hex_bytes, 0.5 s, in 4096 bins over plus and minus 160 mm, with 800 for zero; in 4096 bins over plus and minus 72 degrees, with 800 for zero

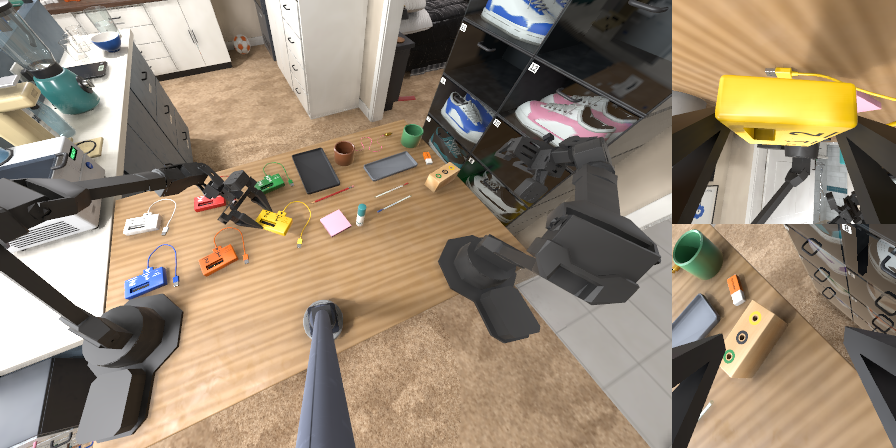R 490 462 495, -11 73 68, 91 35 -23, 66. L -208 567 363, 73 63 -28, 33 4 94, 54. Camera 653, 0 86 52, 100 0 0

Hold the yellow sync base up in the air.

70113D735A727224B200030079C4E98437F683E538
